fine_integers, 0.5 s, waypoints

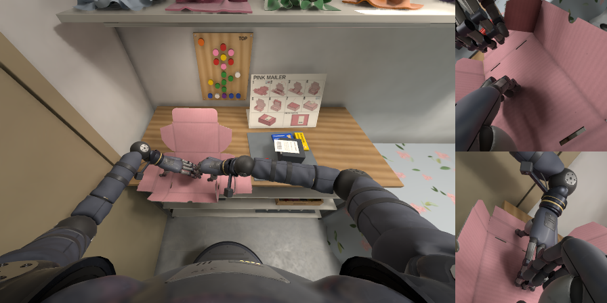R 434 99 856, 10 30 -95, 29 90 32, 26, tips 15 26 125, 21 67 126, 4 68 126, -12 68 122, -28 68 109. L 477 239 778, 1 -2 -100, 4 100 -2, 96, tips 16 37 105, 21 -130 107, 4 -131 108, -13 -131 104, -31 -125 83. Base. Head 0 53. Camera 123 0 1449, 61 0 -79, 0 -100 0
43370,9930,85615,4693,30107,4913,2596,1488,2646,12494,2094,6725,12577,421,6758,12567,-1247,6803,12190,-2779,6825,10939,47683,23948,77764,557,31353,-309,9600,1551,3732,10478,2120,-12978,10692,408,-13062,10832,-1291,-13098,10436,-3070,-12511,8326,0,0,0,3,9194

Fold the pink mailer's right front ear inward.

44658,4234,88997,9242,28814,4512,2061,1513,2892,12428,2094,6470,12560,422,6492,12546,-1247,6569,12188,-2784,6722,10943,47615,23992,77013,440,31457,248,9600,1449,3734,10477,2094,-13019,10736,117,-12685,11189,-1282,-13090,10440,-3060,-12506,8331,-6,0,0,7,9192
